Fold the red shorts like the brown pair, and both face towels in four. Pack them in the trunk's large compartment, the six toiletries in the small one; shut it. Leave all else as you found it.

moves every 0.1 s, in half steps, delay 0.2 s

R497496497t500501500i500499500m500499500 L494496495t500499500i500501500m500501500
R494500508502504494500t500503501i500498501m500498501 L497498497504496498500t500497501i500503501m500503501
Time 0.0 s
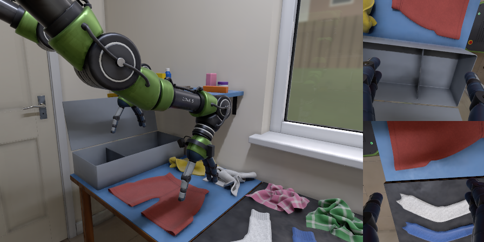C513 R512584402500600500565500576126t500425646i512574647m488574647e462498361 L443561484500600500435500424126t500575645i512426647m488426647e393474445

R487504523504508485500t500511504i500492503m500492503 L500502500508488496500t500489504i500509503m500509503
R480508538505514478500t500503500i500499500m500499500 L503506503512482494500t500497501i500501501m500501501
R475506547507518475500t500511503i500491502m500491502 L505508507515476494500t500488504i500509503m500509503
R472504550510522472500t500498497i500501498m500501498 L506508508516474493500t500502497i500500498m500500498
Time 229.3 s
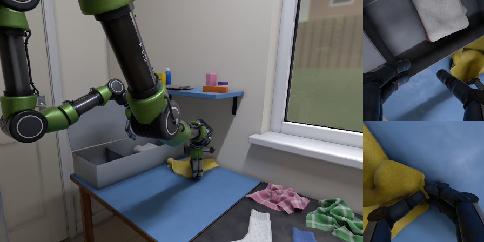C513 R515614484499600504521504402000t500494640i512509644m488510644e483532390 L452574499513598515596484524041t500530646i512472647m488471647e378544419

Ri500483492m500481491
R499500502t500518489
Rm500481491
hold
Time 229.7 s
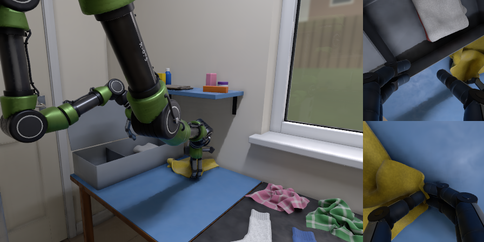C513 R514614484499600504521504402000t500494640i512508644m488510644e483531391 L452574499513598515596484524041t500530646i512472647m488471647e378544419

R498502499
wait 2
R499486489502500494500
R500470477504500488500
R502462460507500488500
R503464448510500490500
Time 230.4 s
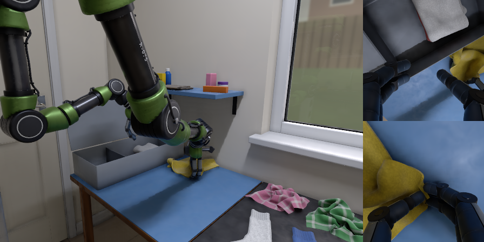C513 R514613484501600504521504402000t500494640i512508644m488510644e482533389 L452574499513598515596484524041t500530646i512472647m488471647e378544419

R505472434514502496500
R508478424514502499500
R508484414516502500500i500483492
R509488409514500501500t500519489
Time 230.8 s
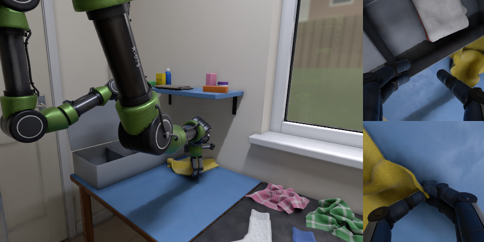C513 R515608475505599511521510403000t500494640i512508644m488510644e477539376 L452574499513598515596484524041t500530646i512472647m488471647e378544419

R506494410514500501500
R505496414512502502500
R504498419510504503500m500481491
R505498421509504502500
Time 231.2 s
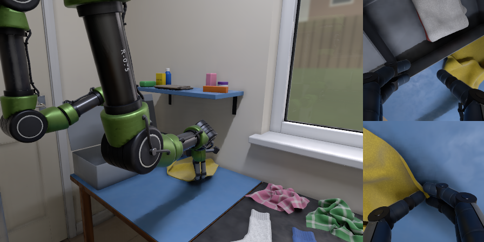C513 R517607463504598518521517404000t500494640i512508644m488510644e473542365 L452574499513598515596484524041t500530646i512472647m488471647e378544420

R502500427509502502500
R502500434507502503500
R501500454
Rm500481491
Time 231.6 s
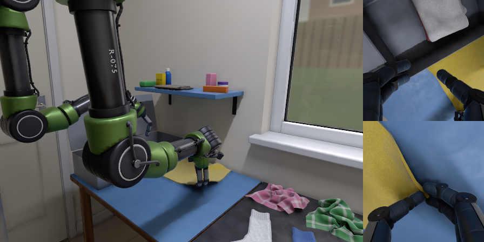C513 R518607450503597523519522404000t500494640i512508644m488510645e466543353 L452574499513598515596484524041t500530646i512472647m488471647e378544420

hold
Ri500483492
Rt500517491i500482492
hold
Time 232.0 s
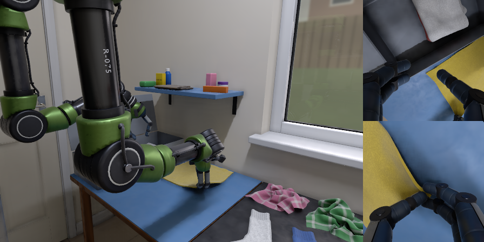C513 R518607447502597524518523404000t500497639i512507644m488502642e465544352 L453574499513598515596484524041t500530646i512472647m488471647e378544420

hold
Rt500517490i500481491m500487494
hold
R498498499
Ri500480490
Rm500487493
Rt500517490
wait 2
Rt500518489
L503500497
L521502484499504504500
L545506470501510508500
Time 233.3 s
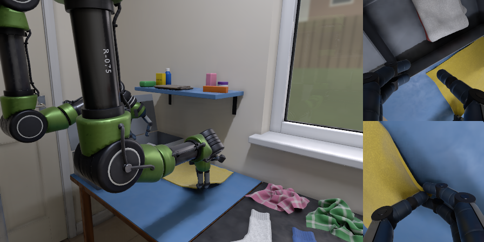C513 R518607447502597524518523404000t500498640i512507645m488501643e465544352 L453574499513598515596484524041t500530646i512472647m488471647e378544420

L567514456500514513500
L580524452500518516500
L587540450496518515500
L589556451493518515500
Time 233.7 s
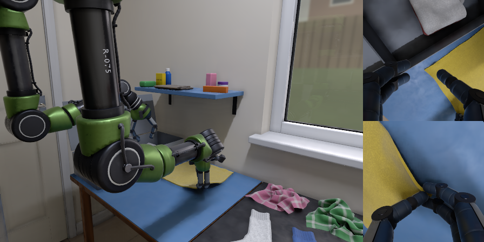C513 R518607447502597524518523404000t500499640i512508645m488501643e465544352 L459575495509598515598488519041t500530646i512472647m488471647e379544422

L581572457490518512500
L571584467488516511500
L555594477487514507500
L540600486486510504500
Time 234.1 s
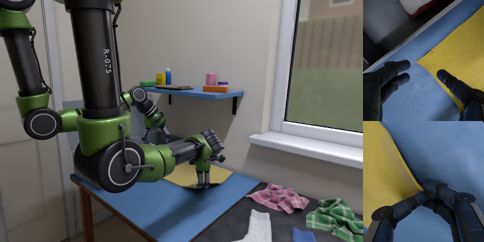C513 R518607447502597524518523404000t500499640i512508645m488501643e465544352 L473584488502599511600497509041t500530646i512472647m488471647e386543427

L525600492487508500500
L515594497488506498500
L507568498491504498500
L503538500
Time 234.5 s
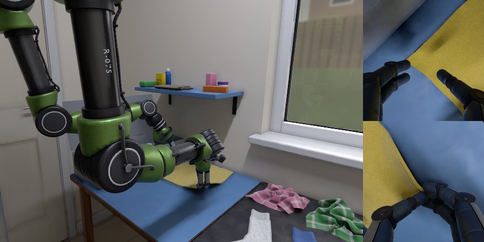C513 R518607447502597524518523404000t500499640i512508645m488501643e465544351 L480602486499600502600500503041t500530646i512472647m488471647e393542432

hold
L498504499
hold
hold
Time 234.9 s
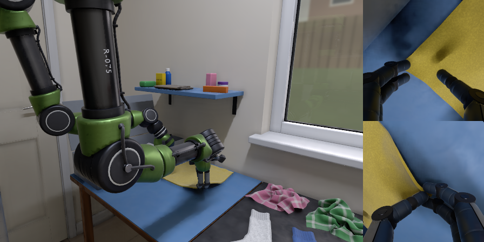C513 R518607447502597524518523404000t500499640i512508645m488501643e465544351 L481607486500600500600500502041t500530646i512472647m488471647e394542433

hold
L498510496
L498522493
L496528492
L497528495
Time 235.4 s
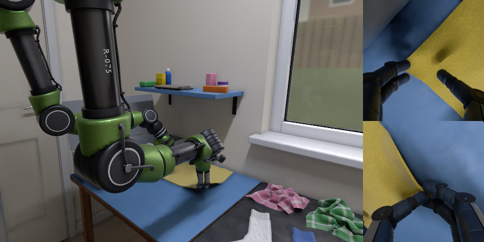C513 R518607447502597524518523404000t500499640i512508645m488501643e465544351 L480608485500600500600500502041t500530646i512472647m488471647e394542433

L497522497
L498516499
hold
L498504499
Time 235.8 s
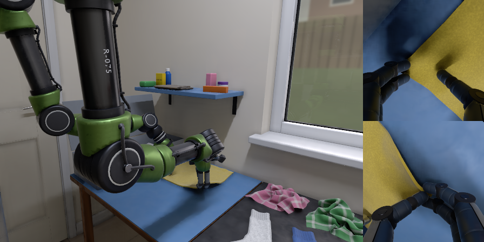C513 R518607447502597524518523404000t500499640i512508645m488501643e465544351 L480612485500600500600500502041t500530646i512472647m488471647e394542433

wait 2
L498502499
L498504499
L498506499
hold
